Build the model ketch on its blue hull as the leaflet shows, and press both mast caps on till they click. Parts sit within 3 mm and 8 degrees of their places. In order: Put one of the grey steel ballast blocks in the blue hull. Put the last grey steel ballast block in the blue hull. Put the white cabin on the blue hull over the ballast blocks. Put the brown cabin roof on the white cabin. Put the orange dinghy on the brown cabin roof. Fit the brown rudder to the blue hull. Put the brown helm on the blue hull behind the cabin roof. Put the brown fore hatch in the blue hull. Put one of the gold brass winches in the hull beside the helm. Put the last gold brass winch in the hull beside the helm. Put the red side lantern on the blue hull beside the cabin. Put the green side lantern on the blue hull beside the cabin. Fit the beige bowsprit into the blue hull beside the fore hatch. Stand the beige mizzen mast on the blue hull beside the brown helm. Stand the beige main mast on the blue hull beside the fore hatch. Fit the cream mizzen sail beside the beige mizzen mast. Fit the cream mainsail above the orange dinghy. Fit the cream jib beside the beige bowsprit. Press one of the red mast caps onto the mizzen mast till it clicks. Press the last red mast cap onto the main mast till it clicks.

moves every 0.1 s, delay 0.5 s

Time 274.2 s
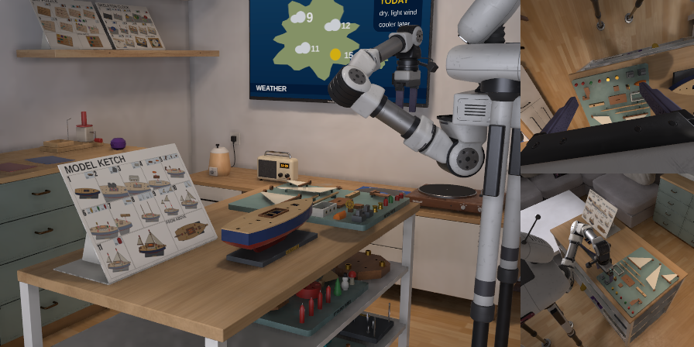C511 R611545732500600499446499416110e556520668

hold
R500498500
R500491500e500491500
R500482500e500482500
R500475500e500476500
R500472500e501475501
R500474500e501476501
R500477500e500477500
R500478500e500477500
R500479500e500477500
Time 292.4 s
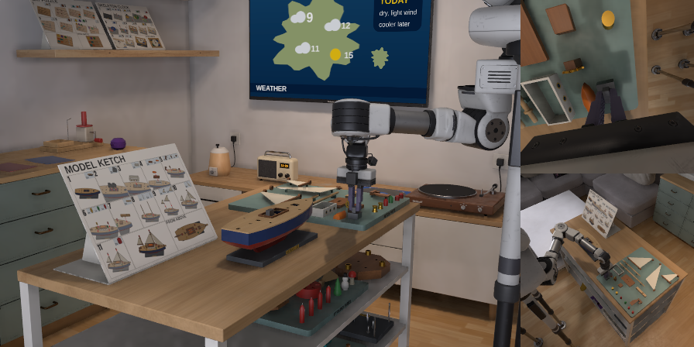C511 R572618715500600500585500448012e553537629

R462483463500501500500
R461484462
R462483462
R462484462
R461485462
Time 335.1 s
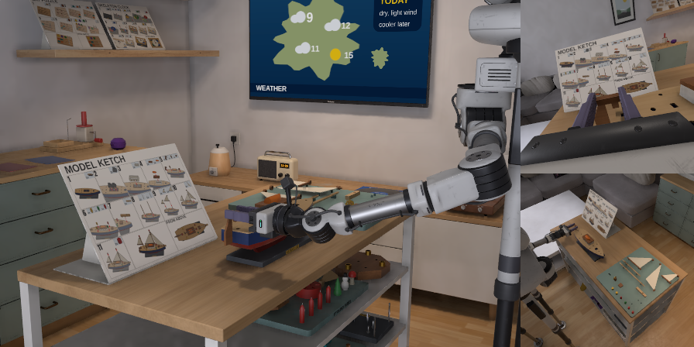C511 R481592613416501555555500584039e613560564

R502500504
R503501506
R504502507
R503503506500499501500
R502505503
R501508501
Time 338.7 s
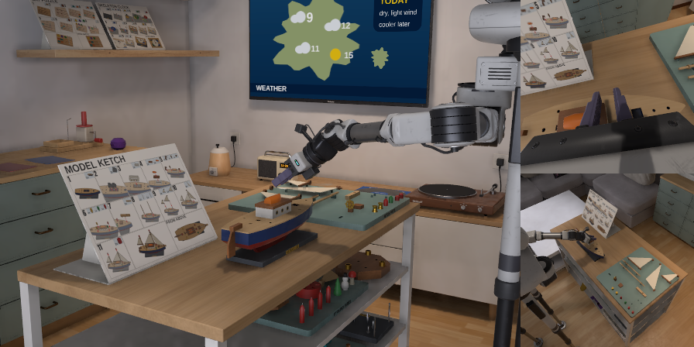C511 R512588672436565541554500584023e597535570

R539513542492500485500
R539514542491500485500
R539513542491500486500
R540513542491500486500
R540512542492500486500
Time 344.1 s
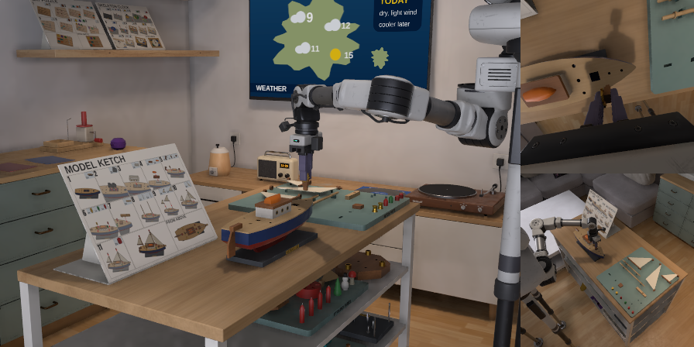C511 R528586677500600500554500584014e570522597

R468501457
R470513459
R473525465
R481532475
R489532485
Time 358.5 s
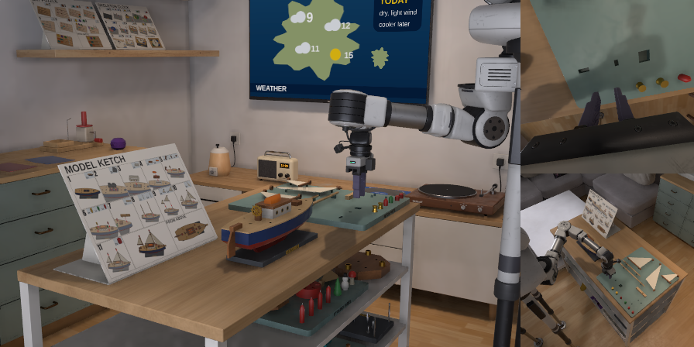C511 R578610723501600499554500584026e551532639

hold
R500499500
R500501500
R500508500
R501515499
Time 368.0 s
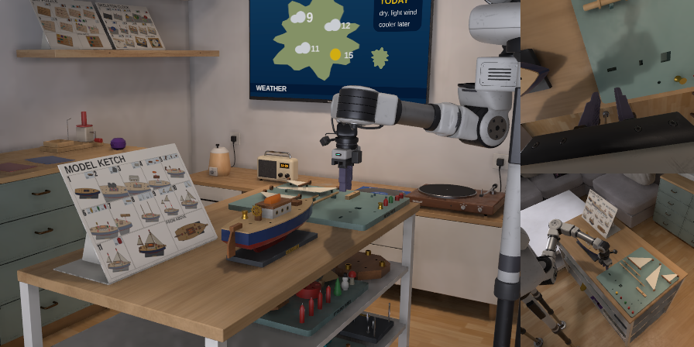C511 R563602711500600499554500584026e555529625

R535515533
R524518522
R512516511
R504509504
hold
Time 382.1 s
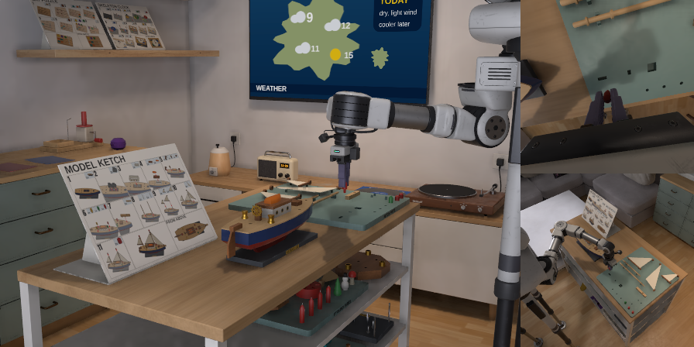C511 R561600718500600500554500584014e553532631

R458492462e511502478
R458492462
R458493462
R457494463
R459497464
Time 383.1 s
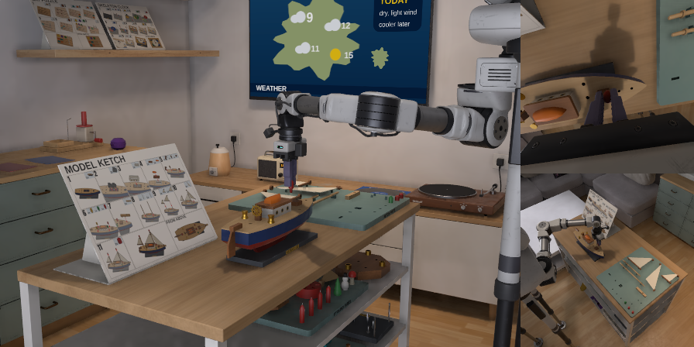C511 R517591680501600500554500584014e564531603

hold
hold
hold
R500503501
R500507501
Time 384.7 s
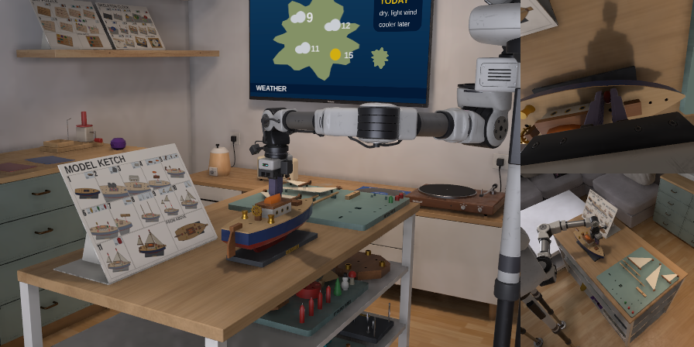C511 R509602673500600500554500584014e564537602

hold
R501502500500500500510
R501502500500500500508
hold
R500502500
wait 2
R500493500
R500482500
R506478506
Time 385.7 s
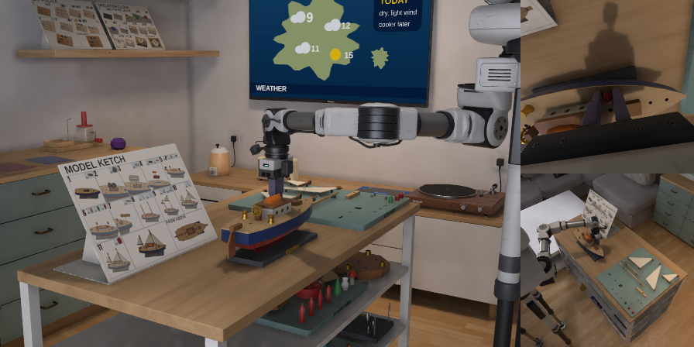C511 R509603673500600500554500584022e564537601

R517483516
R529492526
R536500533
R540506537e493503511
R541508538
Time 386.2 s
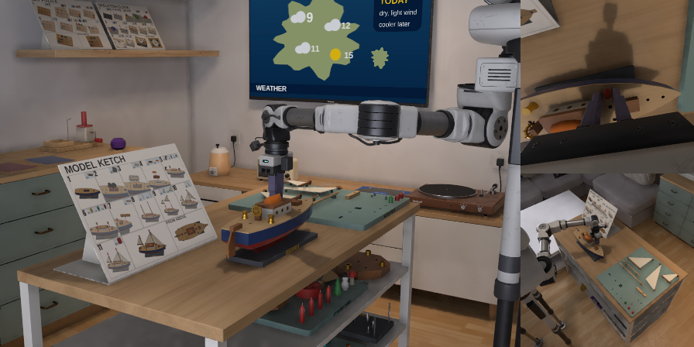C511 R509598673500600500554500584022e564535601

R541508538
R541508537
R541507537
R541507537
R541508538
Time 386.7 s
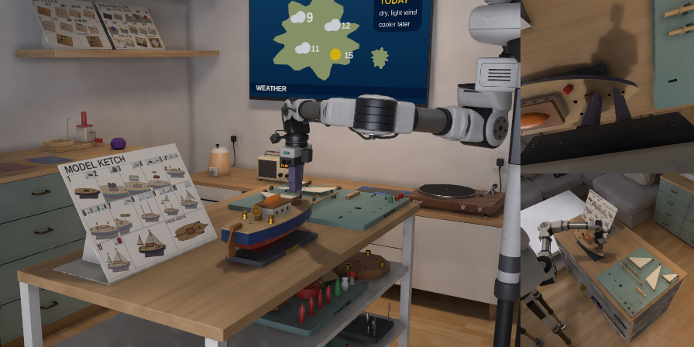C511 R526597688500600500554500584022e563533605

R541508538
R541507537e488506536
R541507537
R541508538
R541508538
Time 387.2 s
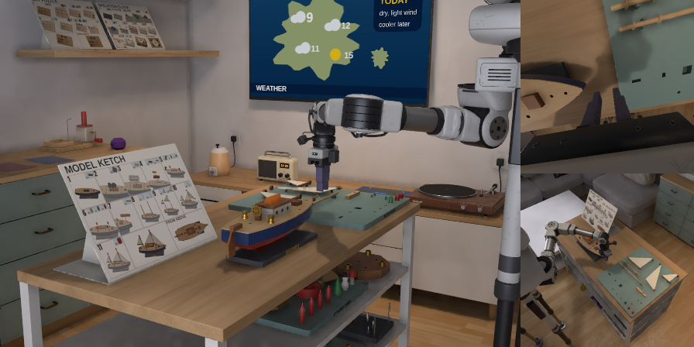C511 R547600707500600500554500584022e557533616

R542507537
R541507537
R541507538
R541508538
R542508537
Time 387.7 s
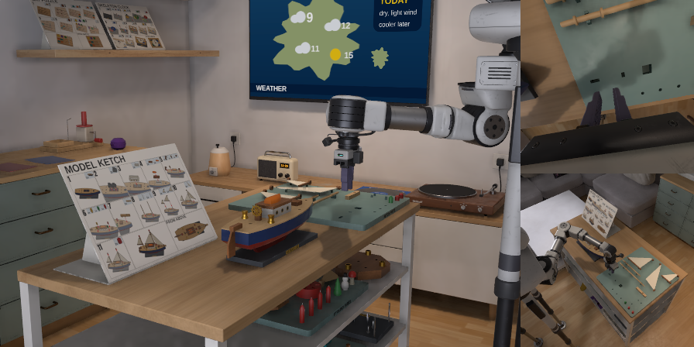C511 R568604726500600500554500584022e551535636

R542507537
R541507537
R541507537500500499500e517511550
R534510530
R523515520
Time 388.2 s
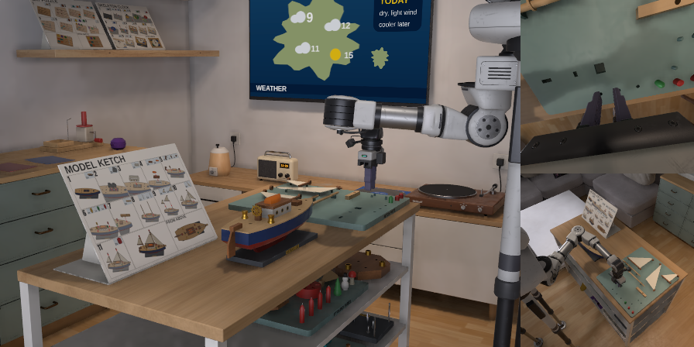C511 R590608745500600499554501584022e551537662

R511513510
R504508503
hold
hold
hold
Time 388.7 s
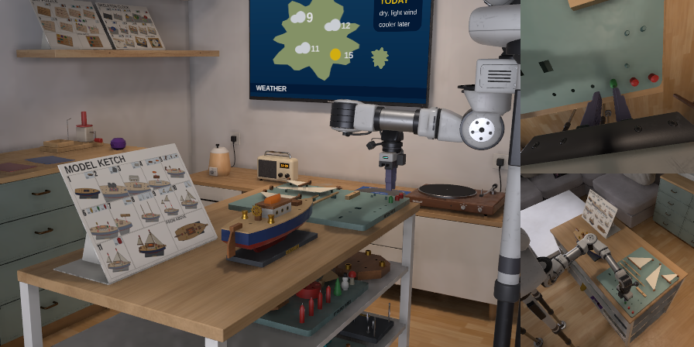C511 R609613762500600499554501584022e558541687

hold
hold
R500499500
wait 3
R499508501
R498515501
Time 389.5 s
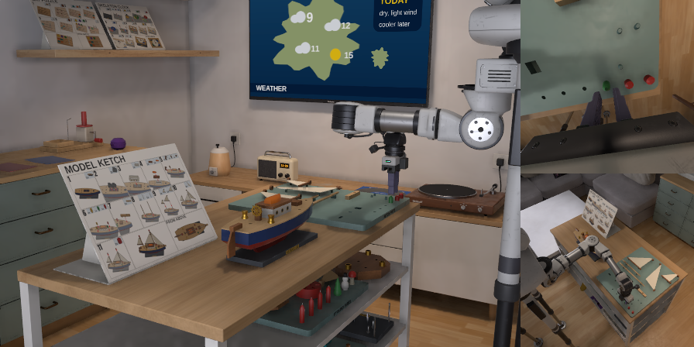C511 R611616764500600499554500584022e560543690

R499518500
R499514500
R499509500500500501500
hold
hold
R500499500501500500478
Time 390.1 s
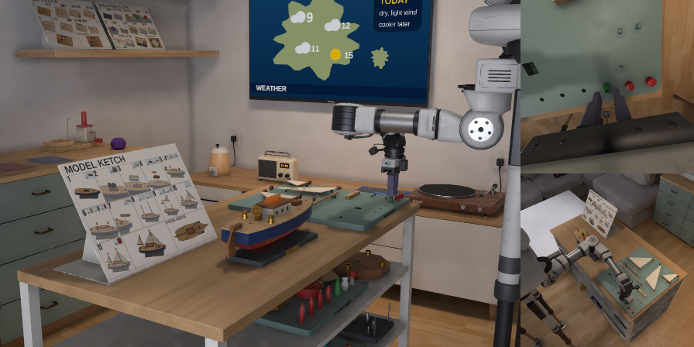C511 R611618764501600499554500584022e560545690

hold
R500500500
hold
hold
hold
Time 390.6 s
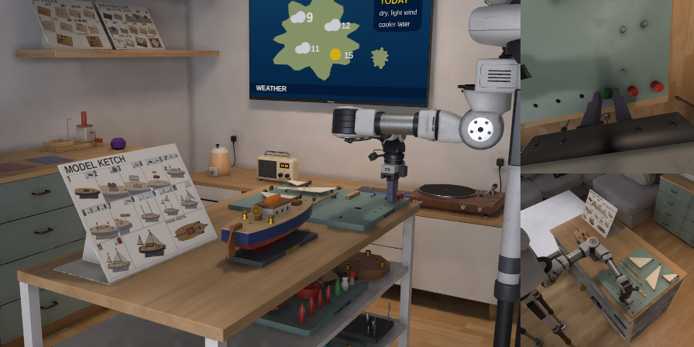C511 R610623764500600499554501584022e560546691

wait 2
R500492500
R500483500
R497471496
R492466489
R481472477
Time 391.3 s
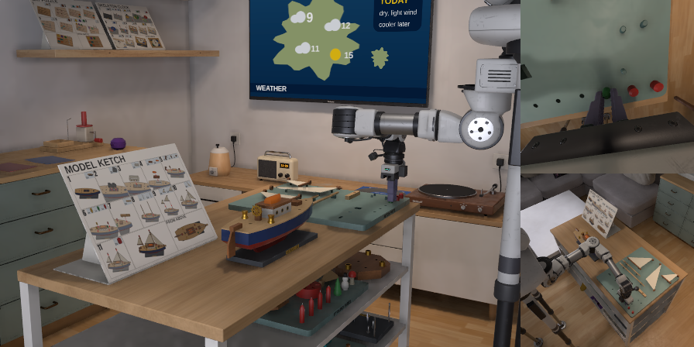C511 R610622764500600500554500584014e560546691

R471484465
R465491458
R464492457
R464492458
R465492458e493496445
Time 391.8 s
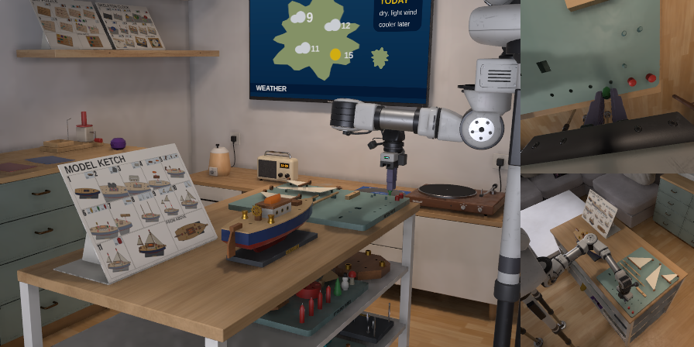C511 R608611761500600501554500584014e559541688

R465492457e497496445
R465492457e501495445
R464492457e505495446
R464491457e508496446
R465491457
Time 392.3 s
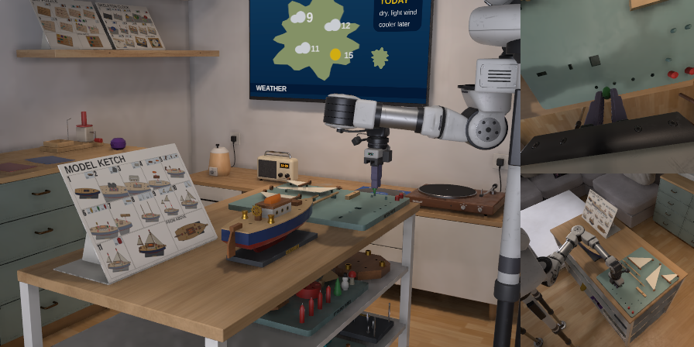C511 R592606742500600501554500584014e551536662

R465492457
R465492457
R465492457
R465492457
R465492457
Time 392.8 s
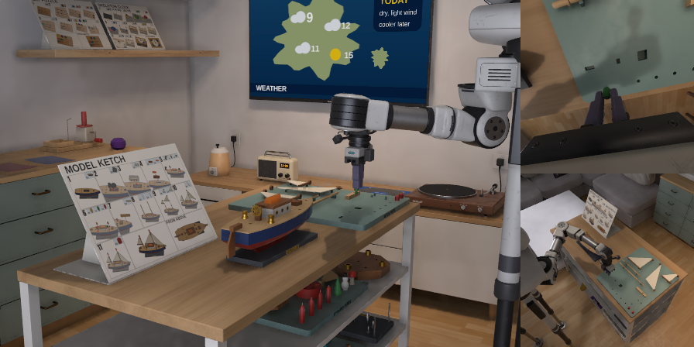C511 R572601718500600500554499584014e552534633

R465491457
R465491457e520501470
R465492457499500501500
R465493457
R465492457
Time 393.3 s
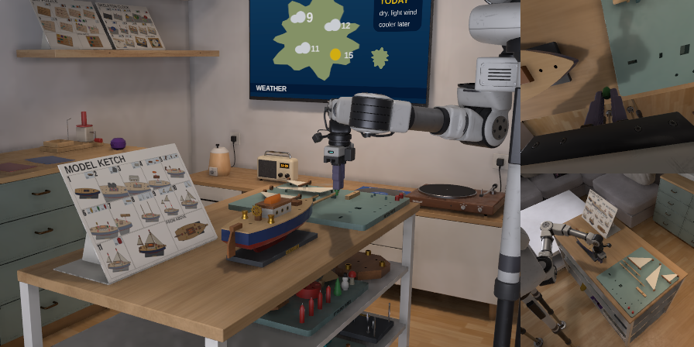C511 R554597696500600501554499584014e561532608

R467493459
R474502468
R482512478
R491514489
R497510496
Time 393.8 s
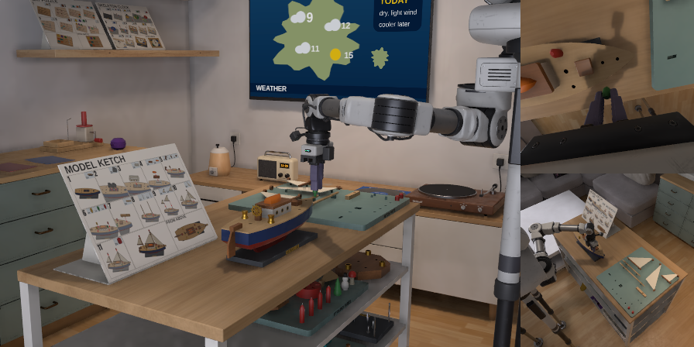C511 R536593674500600500554500584014e571532592

hold
hold
R500500501
hold
R500501500
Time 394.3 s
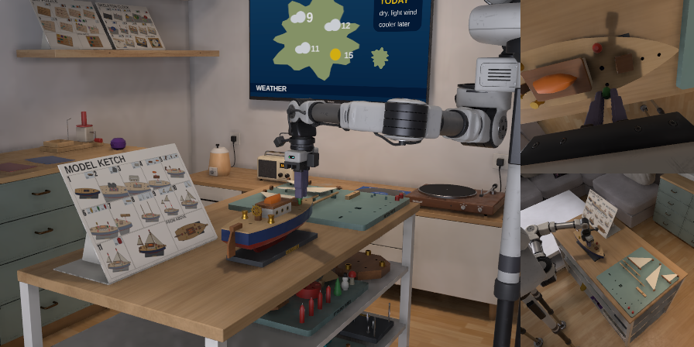C511 R526596662500600500554500584014e576533587

R500504500500500499500
R500506501
R500508501
R500508500
R500510500
R500511500
R500508500
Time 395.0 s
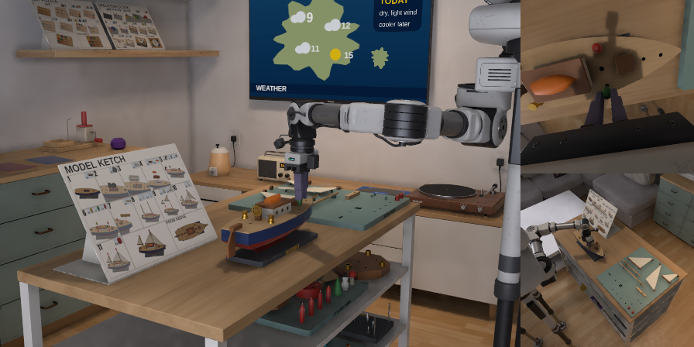C511 R526597662500600500554500584014e576534587

R500503500
hold
hold
R500501500500500500510
R500501500500500500508
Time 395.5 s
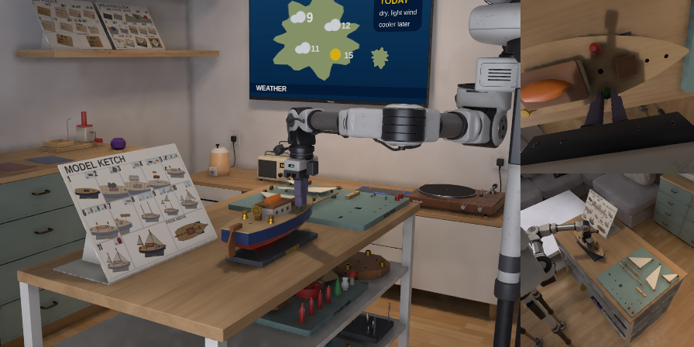C511 R526601662500600500554500584014e575536587

hold
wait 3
R500494500
R500482500
R504478508500497500504
R510483523500491500500
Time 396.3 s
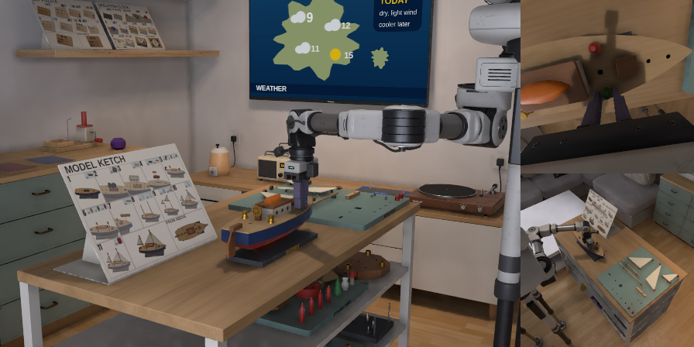C511 R526602662500600500554500584022e575537587

R516494538500486500500e483497520
R520503549500483500500
R522508553500481500500
R523509554500480500500
R523510553501480500500
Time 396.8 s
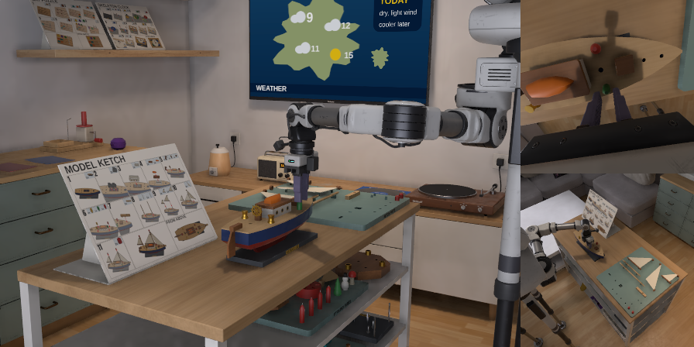C511 R526597663500600500553500585022e575534587

R523510553501480500500
R523509553500480500500
R522509554500480500500
R522510553500480500500e483506547
R523510553501480500500e486507549
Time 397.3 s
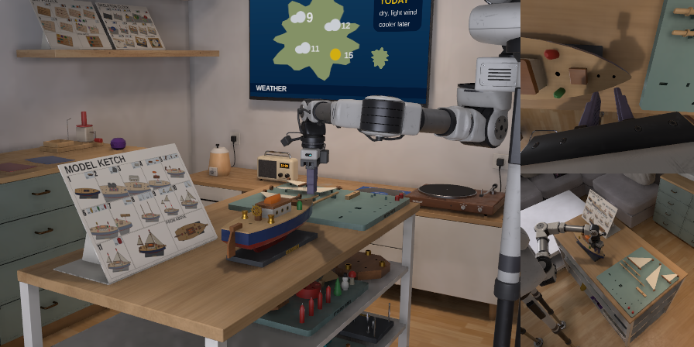C511 R536597687500600499525501597026e565533601

R524509553501480500500e489506551
R523509554500480500500e491507552
R523509553500480500500e495506555
R523510553500480500500e498507554
R523510553500480500500e502507555
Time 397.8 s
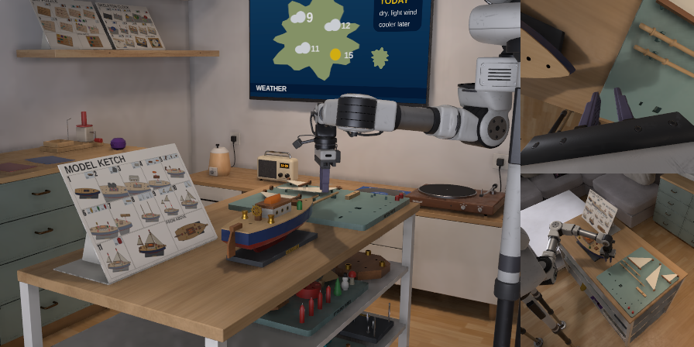C511 R548602714500600499490501599026e554534625

R523509553501480500500
R523510552501480500500
R523508553500480500500
R523509553500480500500
R523510552500480500500
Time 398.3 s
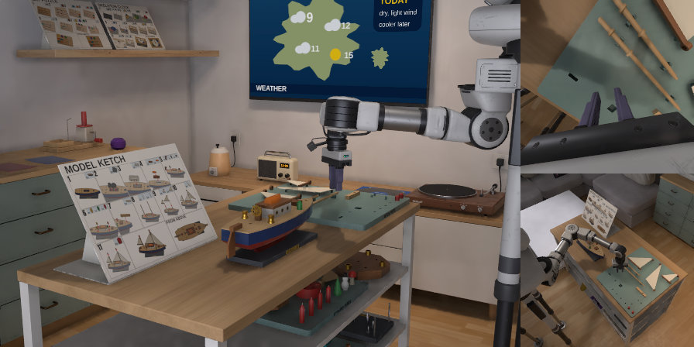C511 R560608741500600499456501590026e550537653

R519512543500483500500
R513516529500489500500
R506515515501494500500
R502508506
hold
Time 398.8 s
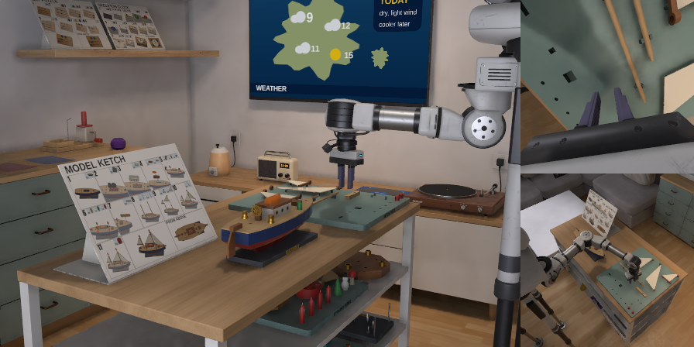C511 R572612769501600499427501568026e556541681

hold
R498506500500500501500
R497512500501500501500
R498514500
R499511500
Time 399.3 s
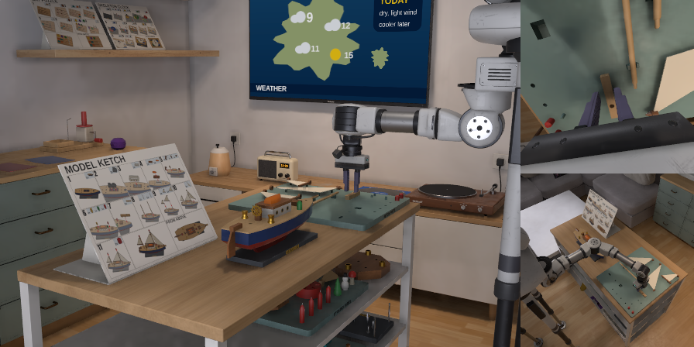C511 R578618782501600499416501554026e562545695

R500506500
hold
hold
R500500500500500500474
hold
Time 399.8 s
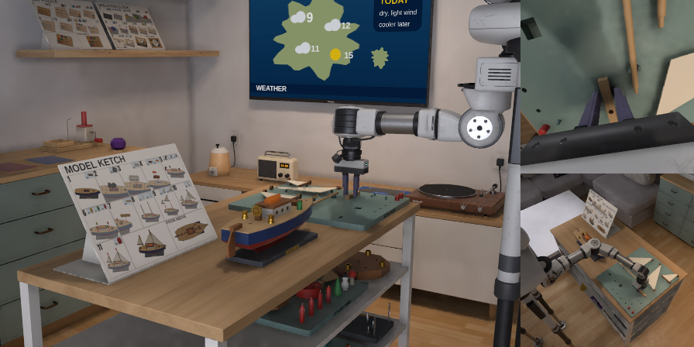C511 R577623782500600500416500554026e562547695

hold
hold
hold
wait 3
R500492500
R500482499
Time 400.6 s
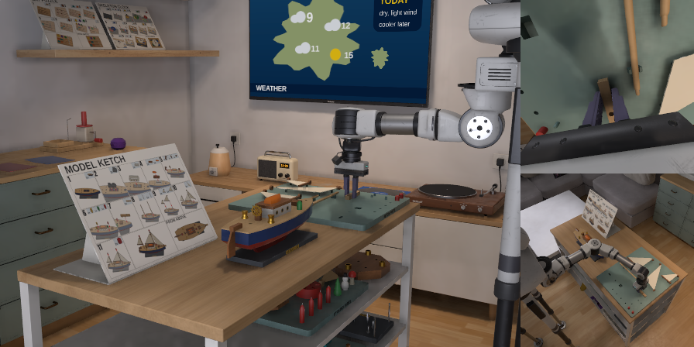C511 R578624782500600500416500554016e562547695

R498471495
R495466489
R488472475
R481482462
R476489454e482493454
R476490452e484495451
R476490452
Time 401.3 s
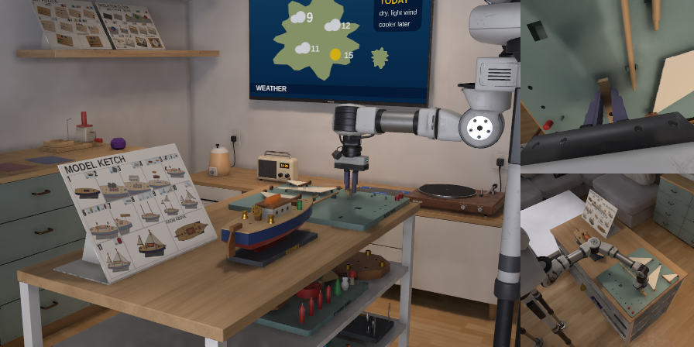C511 R577617781500600500416500554015e562544693

R476489452
R476490452
R477490452
R477490453
R476490453
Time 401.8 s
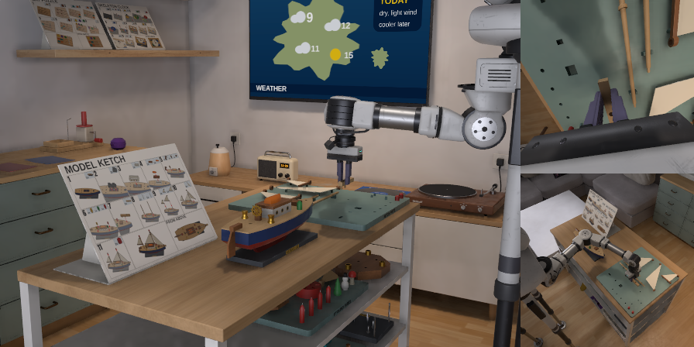C511 R568608763500600501416500554015e554538674

R476490452
R476491452
R476490452e509498454
R476490452
R476490452
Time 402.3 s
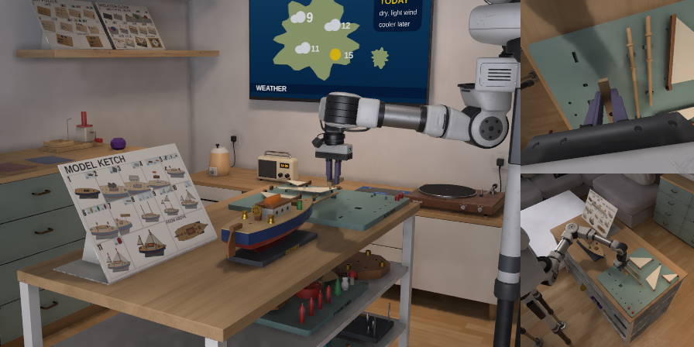C511 R556602738500600500416500554015e551534648

R477490452
R477490452
R478492454
R482502464
R488511476
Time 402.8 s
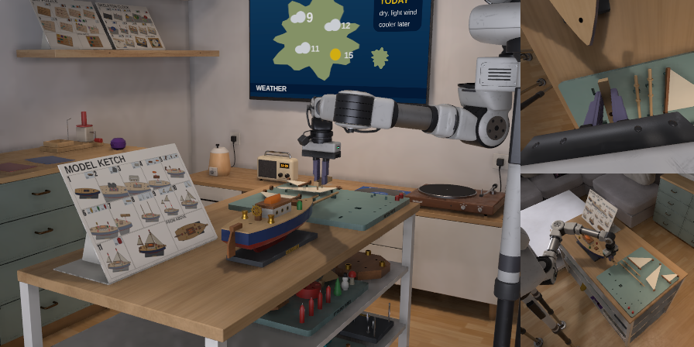C511 R543597714500600500416500554015e555531624

R494514488
R498510496
hold
hold
hold
